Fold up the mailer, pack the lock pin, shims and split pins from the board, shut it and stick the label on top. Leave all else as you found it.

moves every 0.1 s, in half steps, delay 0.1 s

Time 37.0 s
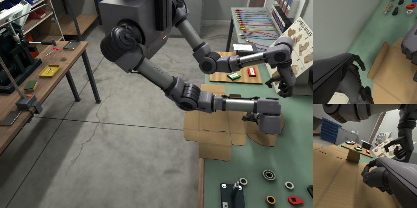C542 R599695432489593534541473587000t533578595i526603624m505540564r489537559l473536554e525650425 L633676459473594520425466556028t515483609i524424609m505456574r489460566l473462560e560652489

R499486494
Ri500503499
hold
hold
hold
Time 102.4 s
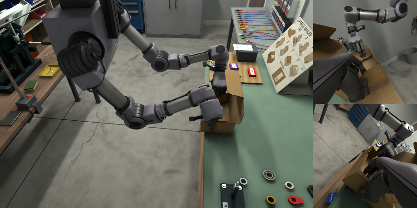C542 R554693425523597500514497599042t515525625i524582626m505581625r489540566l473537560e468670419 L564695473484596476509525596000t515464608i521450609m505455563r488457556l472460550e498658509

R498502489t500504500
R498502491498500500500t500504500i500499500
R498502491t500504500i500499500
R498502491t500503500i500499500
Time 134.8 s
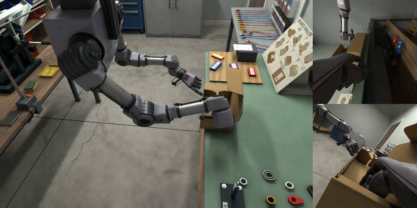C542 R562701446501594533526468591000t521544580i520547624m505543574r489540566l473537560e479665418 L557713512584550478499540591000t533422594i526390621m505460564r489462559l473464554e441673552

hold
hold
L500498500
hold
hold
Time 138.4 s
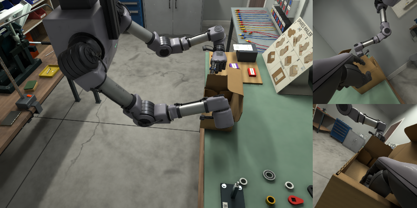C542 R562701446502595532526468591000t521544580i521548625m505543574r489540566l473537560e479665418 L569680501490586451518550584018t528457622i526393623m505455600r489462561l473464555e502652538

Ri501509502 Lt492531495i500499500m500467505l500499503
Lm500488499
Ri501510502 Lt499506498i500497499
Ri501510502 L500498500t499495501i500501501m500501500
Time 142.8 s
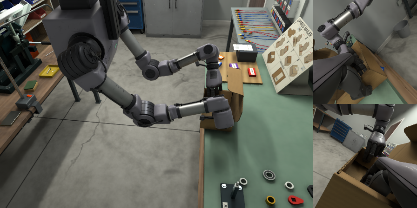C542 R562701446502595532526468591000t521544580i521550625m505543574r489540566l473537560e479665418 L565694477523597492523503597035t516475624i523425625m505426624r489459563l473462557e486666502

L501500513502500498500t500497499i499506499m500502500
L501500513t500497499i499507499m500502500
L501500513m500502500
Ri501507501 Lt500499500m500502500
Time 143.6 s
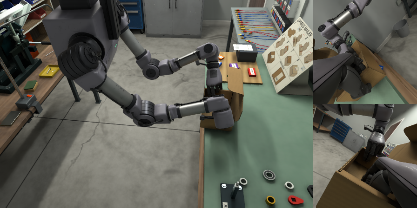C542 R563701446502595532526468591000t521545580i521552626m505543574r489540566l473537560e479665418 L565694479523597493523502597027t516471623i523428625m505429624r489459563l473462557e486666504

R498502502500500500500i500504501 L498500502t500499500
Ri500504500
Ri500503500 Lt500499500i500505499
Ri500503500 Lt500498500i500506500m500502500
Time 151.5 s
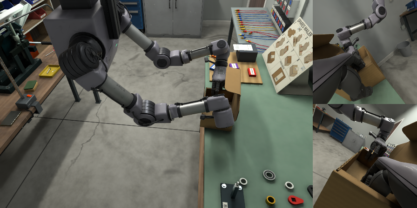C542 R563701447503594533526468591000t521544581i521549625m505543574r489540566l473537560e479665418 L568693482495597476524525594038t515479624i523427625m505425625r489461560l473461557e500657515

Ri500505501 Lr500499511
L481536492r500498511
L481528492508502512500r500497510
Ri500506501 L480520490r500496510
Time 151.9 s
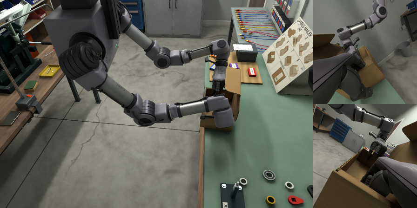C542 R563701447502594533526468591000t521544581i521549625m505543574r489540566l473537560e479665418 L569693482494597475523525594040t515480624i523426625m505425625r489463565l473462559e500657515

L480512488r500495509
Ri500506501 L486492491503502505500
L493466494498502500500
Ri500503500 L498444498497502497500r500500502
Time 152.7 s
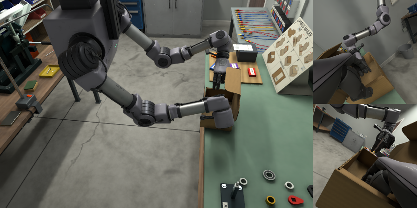C542 R563701446503595533526468591000t521544581i521552626m505543574r489540566l473537560e479665418 L568679480494597475524526594040t515480624i523426625m505425625r489459571l473462559e501656515

Lr500501497
Ri500501500
hold
hold
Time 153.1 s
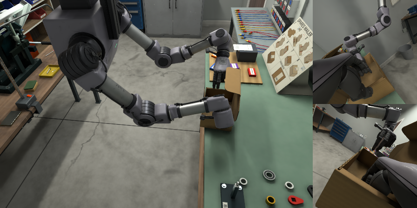C542 R563701446503594533526468591000t521544580i521551626m505543574r489540566l473537560e479665418 L568678480494597475524526594040t515480624i523426625m505425625r489460566l473462559e502655515

Ri500501500 L494506501
hold
L494506501
Ri500500499
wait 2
Lt509495501i501492501m500498501
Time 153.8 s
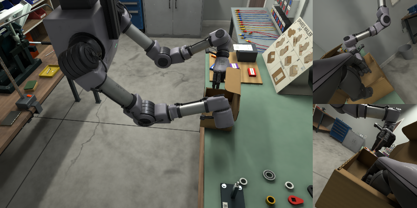C542 R563701447503594533526468591000t521544580i521551626m505543574r489540566l473537560e479665418 L567679480494597475524526594040t515480624i523426625m505425625r489460566l473462559e501656515

Lt536479496i502476499m500480504r500501513l500501504
Ri500500499 Lt551458481i505448485m500457500r499482543l500498522
Lt540442464i506448477m500441487r495434550l494466543
Lt505438457i504465479m500446475r492404520l486428530
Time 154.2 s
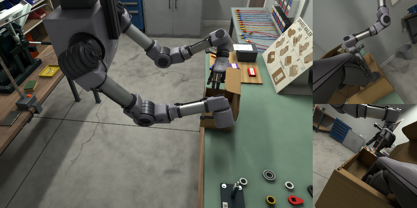C542 R563701447503594533526468591000t521544580i521551626m505543574r489540566l473537560e479665418 L567679480494597475524526594047t562451614i527385618m505392628r489453600l473463576e501656515

Lt487457470m500468478r493421489l483421499
Ri500499499 Lt489482487i501493493m500491492l491458488
Ri500499499 Lt492495498i500499499m500505505l498489492
Lt495505507i499509508m500542521r501513509l501502501
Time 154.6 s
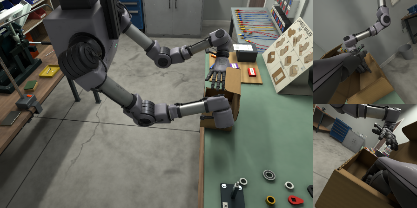C542 R563701447503594533526468591000t521544580i521550625m505543574r489540566l473537560e479665418 L567679480494597475524526594028t559399577i530360600m505352608r480360602l457384592e501656515

Lt490512513i498517514m500591505r506566517l507533513
Lt483518515i498520515m500597458r509598483l515572496
Lt480516510i498520512m500559441r506577446l514571465
Lt487511506r502532443l507540454
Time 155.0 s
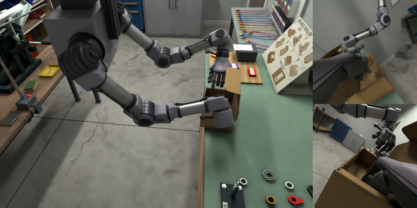C542 R563701447503594533526468591000t521544580i521550625m505543574r489540566l473537560e479665418 L567679480494597475524526594000t544413591i528380616m505457593r489450604l470443598e501656515

Lt493506502
Lt497503501m500500494
Ri500499499 L496500501t498501500m500499496l500500495
L513488515499490506500m500499497r500500499l500499496
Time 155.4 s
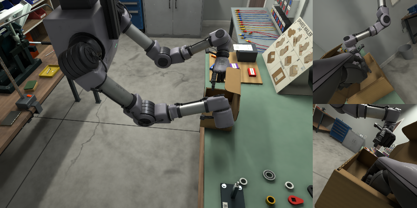C542 R563701447503594533526468591000t521544580i521550625m505543574r489540566l473537560e479665418 L567679480494597475524526594000t533422595i526390621m505461566r489463559l473465558e501656515

Ri500499499 L536470534497478514500
Ri500499499 L551452548494474517500
Ri500499499 L553442548495474515500
L554442544495476515500
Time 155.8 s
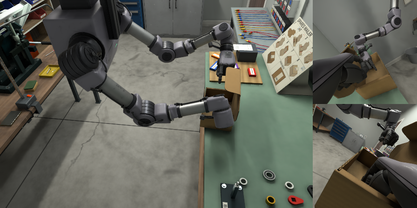C542 R563701447503594533526468591000t521544580i521549625m505543574r489540566l473537560e479665418 L577670488488595471506530595000t533422595i526390621m505460564r489463559l473464555e508648523

L556442543495476513500
L560448544497476514500
L563460542497476516500
L562490534495474515500
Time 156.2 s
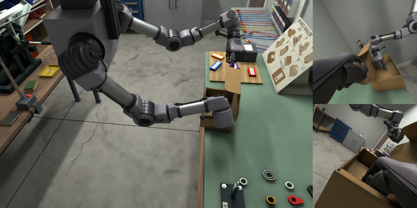C542 R563701447503594533526468591000t521544580i521549625m505543574r489540566l473537560e479665418 L588660496484593466489532594000t533422595i526390621m505460564r489463559l473464555e515638527

Ri500500499 L554526524495472515500
Ri500501500 L533564507497476514500
Ri500501500 L510590490498480510500
L492596478498486508500
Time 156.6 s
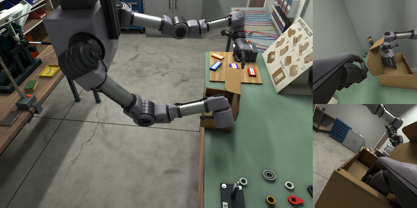C542 R563701447503594533526468591000t521544580i521549625m505543574r489540566l473537560e479665418 L598668499481589459468534588000t533422595i526390621m505460564r489463559l473464555e523622528

L483592476499490506500
L488558481500494502500
L491532492
hold
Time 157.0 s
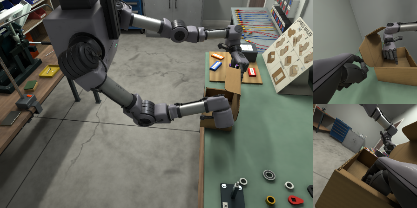C542 R563701447503594533526468591000t521544580i521550625m505543574r489540566l473537560e479665418 L595681495480588457462533586000t533422595i526390621m505460564r489463559l473464555e522625527

hold
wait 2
Ri500501500
L496500499
hold
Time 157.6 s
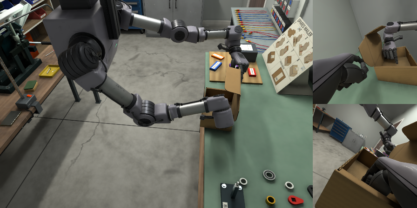C542 R563701447503594533526468591000t521544580i521550625m505543574r489540566l473537560e479665418 L596681495481588458462533586000t533422595i526390621m505460564r489463559l473464555e522625527

hold
L494504501
L480504506500502502500
L467506511498506502500
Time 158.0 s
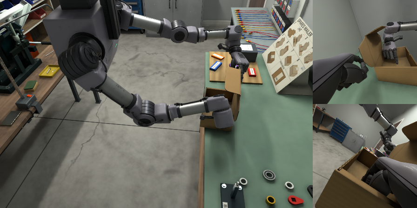C542 R563701447503594533526468591000t521544580i521550625m505543574r489540566l473537560e479665418 L595680495481588458462533586000t533422595i526390621m505460564r489463559l473464555e520629527

L459506512499508496500
L457502509498506489500
L449502501499504484500
L443500490500506482500
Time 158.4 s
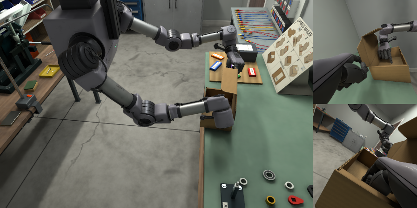C542 R563701447502594533526468591000t521544580i521550625m505543574r489540566l473537560e479665418 L589681497482589458467535588000t533422595i526390621m505460564r489463559l473464555e513642530

L442496473498508479500
L450494459496508481500
L463500443487504485500
L477504434479498491500i500497499
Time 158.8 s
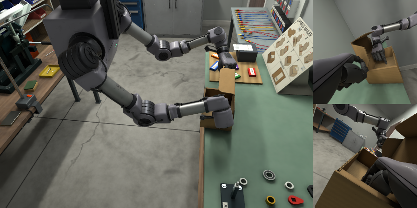C542 R563701447502594533526468591000t521544580i521550625m505543574r489540566l473537560e479665418 L580680493493591458475539589000t533422595i526392622m505460564r489463559l473464555e500656531

L492508433476492499500
L502510435477484503500i500496499
L513512439479476510500
Ri500502500 L517510450483470513500
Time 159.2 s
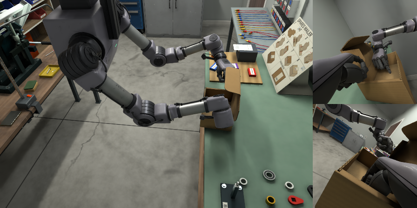C542 R563701447502594533526468591000t521544580i521550625m505543574r489540566l473537560e479665418 L578681480499583445472553580000t533422595i526391622m505460564r489463559l473464555e494662526

L512506472490478508500i500497499
Ri500501500
Li500497499
L498502502500500500500i500498499
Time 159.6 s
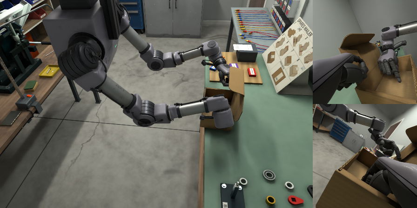C542 R563701447502594533526468591000t521544580i521550626m505543574r489540566l473537560e479665418 L581682473502579439458557571000t533422595i527389621m505460564r489463559l473464555e491664522

hold
Li500499499
Li500498499
Li500499499
hold
hold
Li500501500
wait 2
Li500501501
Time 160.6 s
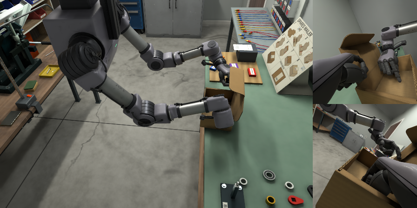C542 R563701447502594533526468591000t521544580i521550625m505543574r489540566l473537560e479665418 L581682473502579438458557571000t533422595i526390621m505460564r489463559l473464555e491664522

Ri500500499
hold
L498502500
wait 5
L489500514505510497500
L481496531512522492500
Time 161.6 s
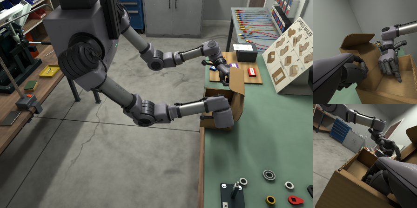C542 R563701447502594533526468591000t521544580i521550625m505543574r489540566l473537560e479665418 L581682473502579438458557571000t533422595i526390621m505460564r489463559l473464555e491664522

L480492547517526489500i500499500
R490516498 L485492552516526491500
R491492496 L492494564521518496500
R490462498 L501492574526510503500
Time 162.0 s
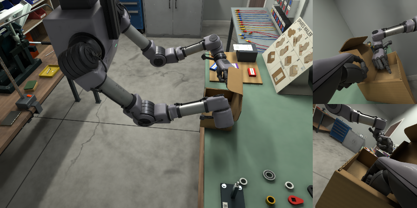C542 R563701447502594533526468591000t521544580i521550625m505543574r489540566l473537560e479665418 L577680483498585447476551583000t533422595i526389621m505460564r489463559l473464555e495661527

R494430501i500502500 L510486580520504504500
R498418502i500501500 L519480574510502502500i500501500
R497412503 L516484550
R493422503i500501500
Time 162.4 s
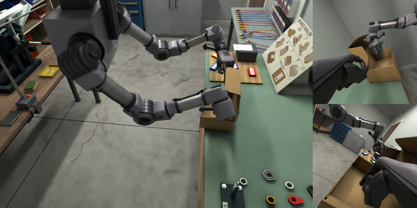C542 R561688446502595532527469591000t521544580i520546624m505543574r489540566l473537560e479665420 L580677498495591458477540589000t533422595i526390621m505460564r489463559l473464555e500656535

R494450499i500501500 L498502500
Ri500501500
Rt500501500i500501500
Ri500501500
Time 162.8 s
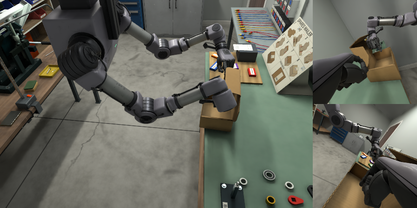C542 R561679447502595532527469591000t521544580i520545624m505543574r489540566l473537560e481663421 L580677499495591458477540589000t533422595i526390621m505460564r489463559l473464555e500655536

R500500500
hold
R502498500i500501500 L502500498
R502498498 L504500499
hold
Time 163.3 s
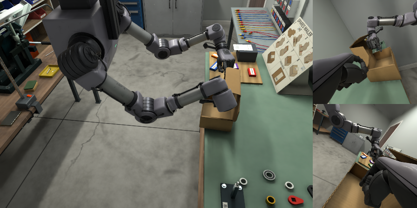C542 R561679447502595532527469591000t521544580i520544623m505543574r489540566l473537560e481663421 L580677499495591458477540589000t533422595i526390621m505460564r489463559l473464555e501655536

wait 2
Li500499500
Lt505498500i501494497m500501505r500500501
Lt514491497i501487493m500496534r501502516l500502506
Lt520484491i503476484m500455561r499480552l499494532
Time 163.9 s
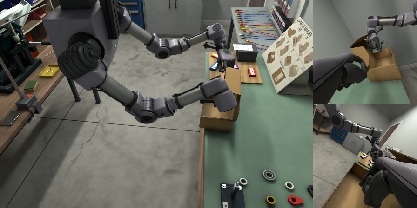C542 R561679446502595532527469591000t521544580i520544623m505543574r489540566l473537560e481663421 L580677499495591458477540589000t534421595i527388621m505460565r489463559l473464555e501654536

Lt516480483i503476482m500395536r494425556l492456549
Lt508483482m500400504r491395519l483418525
Lt501491490i501493493m500442480r492418485l485427498
Li500496496r497474487l493467488
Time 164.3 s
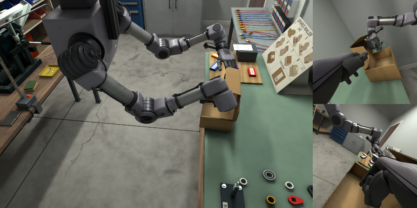C542 R561679446502595532527469591000t521544580i520544623m505543574r489540566l473537560e481663421 L580677499495591458477540589021t557400579i530361602m505368619r484393621l465420606e501654536

Lt501503503i499508508m500500499r500497498l498492494
Lt500514509i496538526m500537517r502521512l501505504
Lt492528512i493570528m500585504r506570508l508539511
Lt479539508i492578514m500591468r508591473l515572491
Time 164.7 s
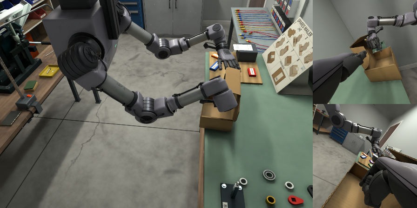C542 R561679446502595532527469591000t521544580i520544623m505543574r489540566l473537560e481663421 L580677499495591458477540589018t557402580i528372612m505365616r481369610l458386593e501654536

Lt468542497i495551501m500557450r505564452l513564465
Lt474531493i498523496r501523456l506532458
Lt488515495
Li500502500m500500496
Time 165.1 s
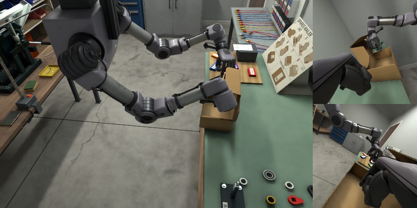C542 R561679446502595532527469591000t521544580i520544623m505543574r489540566l473537560e481663421 L580677499495591458477540589000t526452584i521449626m505456577r489459570l473462564e501654536

Rt501501500i500502501 Lt497503498i500504499r500500498l500500497
Rt506506504i501514504m500500506r500500501 Li500504499m500500499l500500499
Rt520521508i504549504m500511531r500499516l500500506
Rt529534506i507576490m500554550r499525547l499507527
